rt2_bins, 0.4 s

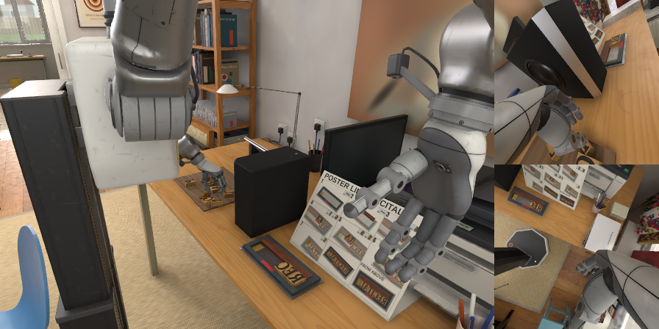R 278 -502 527, -79 1 -61, 61 0 -79, 104, tips 9 -10 133, 25 112 135, 7 113 135, -11 113 131. L 342 448 90, 4 -2 -100, -83 55 -4, 25, tips 15 -30 134, 26 -72 135, 7 -72 135, -11 -44 72. Base. Camera 30 -735 750, 34 85 -40, 93 -37 0

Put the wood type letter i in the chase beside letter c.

0 128 128 128 128 128 128 0 128 128 128 128 128 128 128 128 128 128 128 128 135 135 127 130 132 21 189 128 128 128 128 128 128 128 128 128 128 128 128 128 128 128
